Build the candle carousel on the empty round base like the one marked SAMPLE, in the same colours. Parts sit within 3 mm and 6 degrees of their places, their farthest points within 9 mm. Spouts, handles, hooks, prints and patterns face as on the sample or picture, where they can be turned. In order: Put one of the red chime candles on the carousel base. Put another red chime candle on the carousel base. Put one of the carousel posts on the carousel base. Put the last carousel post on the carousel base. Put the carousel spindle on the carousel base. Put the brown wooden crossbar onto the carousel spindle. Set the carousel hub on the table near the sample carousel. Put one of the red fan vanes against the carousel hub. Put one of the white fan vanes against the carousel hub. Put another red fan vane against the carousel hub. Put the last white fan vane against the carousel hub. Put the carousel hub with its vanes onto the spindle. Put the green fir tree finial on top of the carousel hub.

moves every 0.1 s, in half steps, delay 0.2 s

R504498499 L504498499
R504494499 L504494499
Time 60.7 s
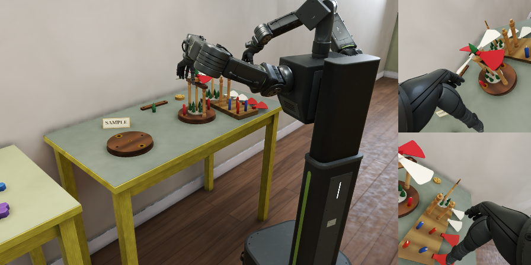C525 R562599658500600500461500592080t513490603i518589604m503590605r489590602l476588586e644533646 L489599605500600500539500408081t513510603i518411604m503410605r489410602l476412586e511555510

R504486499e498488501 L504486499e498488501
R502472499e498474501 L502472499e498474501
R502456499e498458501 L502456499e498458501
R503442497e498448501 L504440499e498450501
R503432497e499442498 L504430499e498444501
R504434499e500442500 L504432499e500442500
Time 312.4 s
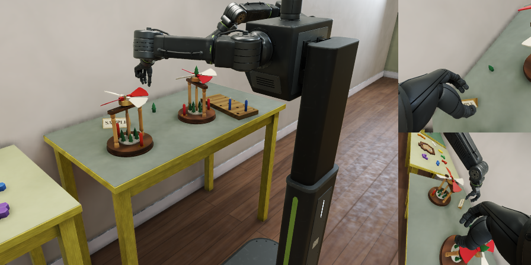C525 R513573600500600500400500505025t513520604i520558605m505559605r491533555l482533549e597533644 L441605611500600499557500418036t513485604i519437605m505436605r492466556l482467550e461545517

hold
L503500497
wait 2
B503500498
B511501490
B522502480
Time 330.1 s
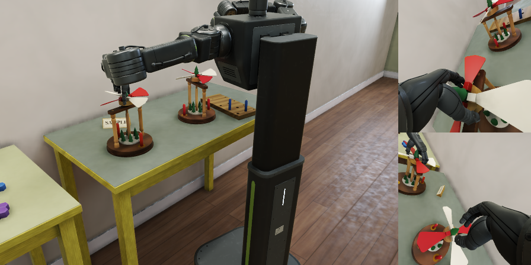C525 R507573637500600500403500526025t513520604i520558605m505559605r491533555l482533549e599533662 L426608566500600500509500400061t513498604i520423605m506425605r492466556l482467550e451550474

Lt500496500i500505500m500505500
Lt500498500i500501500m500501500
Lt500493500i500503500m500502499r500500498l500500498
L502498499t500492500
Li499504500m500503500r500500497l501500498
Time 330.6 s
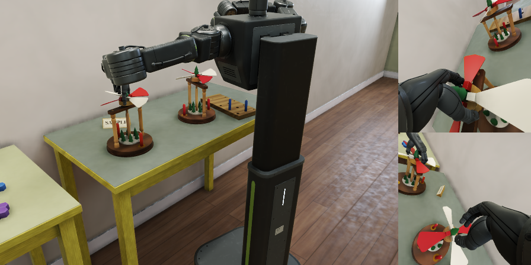C525 R507573637500600500403500526025t513520604i520558605m505559605r491533555l482533549e599533662 L426608566500600500509500400054t513494604i520428605m506428605r492466555l482467549e451550474

L501498497502500499500m500504500l501500498
L501500497r500500498
L501500496502498499500i500504500r500500498l500500498
L501500497502498499500
hold
Lr500499498l500499499
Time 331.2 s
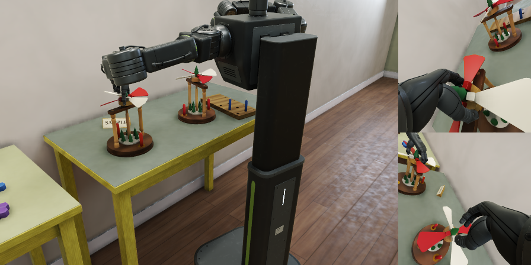C525 R507573637500600500403500526025t513520604i520558605m505559605r491533555l482533549e599533662 L425608565500600501509501400053t512494605i520429605m506429605r492467551l482467546e452550473

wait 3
L504498499502500499500
hold
Lt501494500i500503500m500503500r500499500
Lt500498500i500501500m500501500
Lt500501500i500499500m500499500r500501500
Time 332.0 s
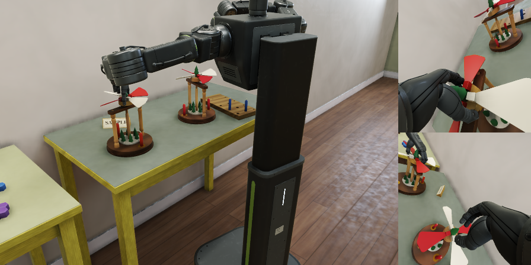C525 R507573637500600500403500526025t513520604i520558605m505559605r491533555l482533549e599533662 L425608565501600502510502400053t513494605i520429605m506429605r492465549l482466545e452550473

Lt500501500i500498500m500499500r500501500
Lt500502500i500498500m500498500
Lt500503500i500497500m500497500
Lt500506500i500494500m500493500r500500501l500500501
Li500493500m500493500r500500503
hold
Lr500500503l500500501
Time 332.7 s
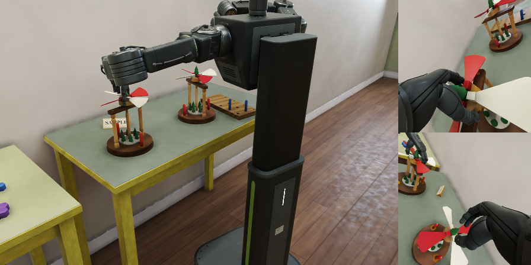C525 R507573637500600500403500526025t513520604i520558605m505559605r491533555l482533549e599533662 L425608565501600502510502400065t512500605i520422605m506422605r492466550l482466545e452550473

Lr500500503l500500501
Lr500500502l500500501
Lr500500502l500500501
Ll500500501
Ll501501503
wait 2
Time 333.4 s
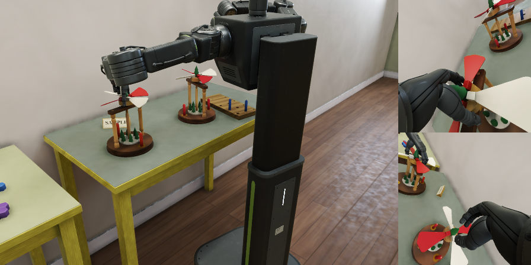C525 R507573637500600500403500526025t513520604i520558605m505559605r491533555l482533549e599533662 L425608565501600502510502400070t512502604i520419605m506419605r492466555l482466548e452550473

L504498501498498501500t500495500i500505500m500505500
L504498501495496504500
Lt500495500i500505500m500505500
Lt500495500i500505500m500505500
Lt500495500i500505500m500505500
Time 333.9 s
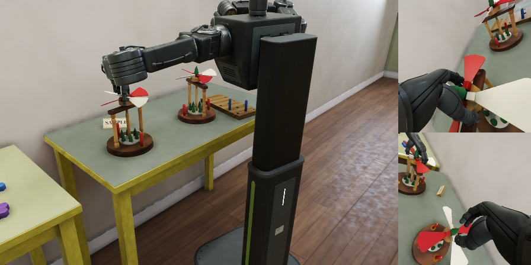C525 R507573637500600500403500526025t513520604i520558605m505559605r491533555l482533549e599533662 L426608565500600501511501401061t513497604i520424605m506424605r492466555l482467550e452550474

Lt500495500i500505500m500505500
Lt500501500i500501500m500502500
Lt500495500i499502500r500500499
Lt500492500i499503500m500502499r500500497l500500498
hold
L502500499t500492500i500504500m500504499l500500498
L502500499500502500500r500500498l500500498e500510500
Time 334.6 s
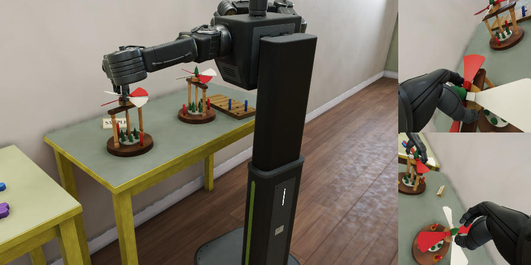C525 R507573637500600500403500526025t513520604i520558605m505559605r491533555l482533549e599533662 L426608565499600500511500401053t512494604i520428605m506428605r492466554l482467549e452550474

L501500497r500500498e500508500
L501500497502502499500r500500498l500500498
L501500497502502499500
hold
Lt501493500r499499499l500499499
